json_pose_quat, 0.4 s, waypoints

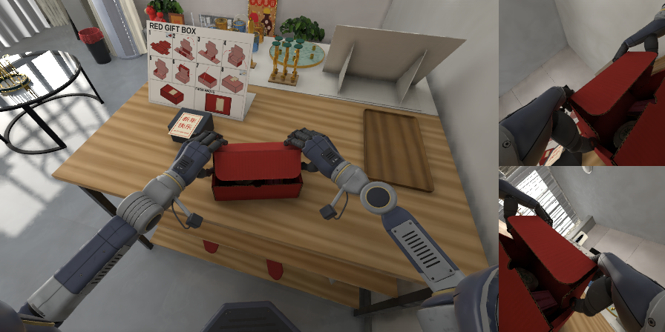R 513 -146 125, 65 38 -66, 50 44 74, 49, tips 16 15 124, 21 80 125, 4 79 125, -13 80 121, -27 82 110. L 510 65 127, 66 -40 -63, -48 42 -77, 70, tips 16 -4 124, 21 -90 125, 4 -88 125, -13 -89 121, -27 -90 109. Base. Head -3 52. Camera 108 -4 595, 61 -3 -79, -5 -100 0
{"right": {"position": [0.513, -0.146, 0.125], "rotation": [0.226, 0.404, 0.817, 0.344], "gripper": 0.049, "thumb": [0.016, 0.015, 0.124], "index": [0.021, 0.080, 0.125], "middle": [0.004, 0.079, 0.125], "ring": [-0.013, 0.080, 0.121], "little": [-0.027, 0.082, 0.110]}, "left": {"position": [0.510, 0.065, 0.127], "rotation": [0.230, -0.399, 0.810, -0.362], "gripper": 0.070, "thumb": [0.016, -0.004, 0.124], "index": [0.021, -0.090, 0.125], "middle": [0.004, -0.088, 0.125], "ring": [-0.013, -0.089, 0.121], "little": [-0.027, -0.090, 0.109]}, "base": [0.000, 0.000, 0.000], "head": [-0.048, 0.907]}

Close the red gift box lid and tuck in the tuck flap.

{"right": {"position": [0.512, -0.165, 0.142], "gripper": 0.070, "thumb": [0.017, 0.003, 0.125], "index": [0.022, 0.089, 0.126], "middle": [0.004, 0.089, 0.125], "ring": [-0.013, 0.089, 0.121], "little": [-0.027, 0.091, 0.109]}, "left": {"position": [0.509, 0.065, 0.117], "rotation": [0.233, -0.394, 0.808, -0.370], "gripper": 0.074, "thumb": [0.016, 0.000, 0.124], "index": [0.021, -0.088, 0.126], "middle": [0.004, -0.089, 0.125], "ring": [-0.013, -0.088, 0.121], "little": [-0.028, -0.091, 0.109]}}
